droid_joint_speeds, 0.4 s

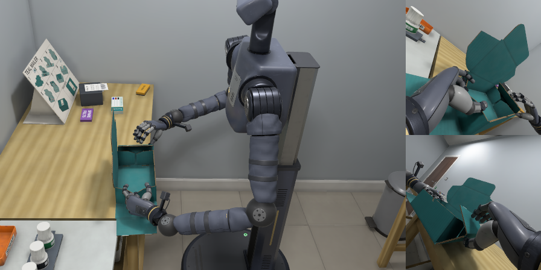R joints -13 32 -16 100 139 -33 -115, 440 -129 882, 54 61 -58, 38 44 82, 56, tips 15 11 125, 21 82 126, 4 82 126, -13 83 122, -28 85 109. L joints -4 31 -19 85 140 -38 -34, 462 139 873, 6 -99 -10, -100 -5 -7, 37, tips 26 -11 125, 18 -83 126, 6 -44 73, -10 -41 65, -22 -39 58. Torso joints 772. Base. Camera 396 1326 1880, -11 -83 -54, -99 9 7

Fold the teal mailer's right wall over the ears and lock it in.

[0.69, 0.37, -0.67, -0.03, -0.33, -0.05, 0.66, 0.41, 0.000, 0.000, 0.000, 0.000, 0.000, 0.000, 0.000, 0.003, 0.000, 0.000, 0.000, 0.000, 0.000, 0.000, 0.000, 0.00, 0.00, 0.00, 0.00, 0.00, -0.01, 0.00, 0.57, 0.000, 0.000, 0.000, 0.000, 0.000, 0.000, 0.000, 0.000, 0.000, 0.000, 0.000, 0.000, 0.000, 0.000, 0.000, 0.000, 0.000, 0.000, 0.000]
